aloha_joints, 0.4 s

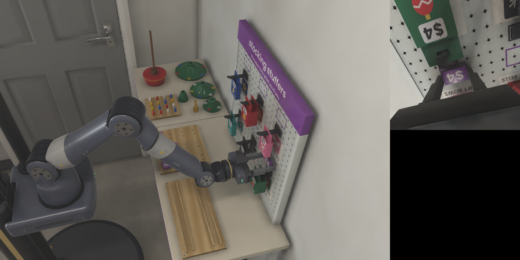R joints 18 60 74 -25 -46 17, 776 -167 227, 100 -2 0, 2 100 0, 55. Torso joints 527. Base. Camera 337 -869 1177, 18 68 -71, 97 -26 0
[0.320, 1.042, 1.290, -0.429, -0.803, 0.304, 0.50, 0.527, 0.000, 0.000, 0.000]

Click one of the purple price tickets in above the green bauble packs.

[0.315, 1.054, 1.256, -0.427, -0.785, 0.308, 0.41, 0.527, 0.000, 0.000, 0.000]
